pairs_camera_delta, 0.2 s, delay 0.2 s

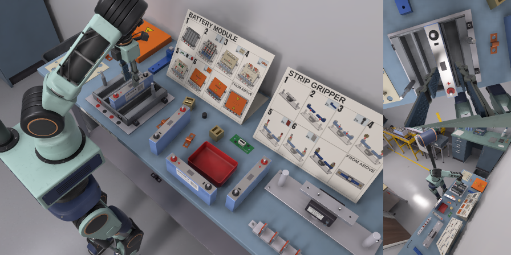R -234 -190 1301, 0 60 80, 74 54 -41, 39. Base. Camera 1914, 0 -60 -80

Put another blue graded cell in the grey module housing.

position x=+64 y=+33 z=-58 rotation rx=-0.5 ry=-0.1 rz=+0.0 grip=+4 | base forward=+0 left=+0 turn_left=+0.0
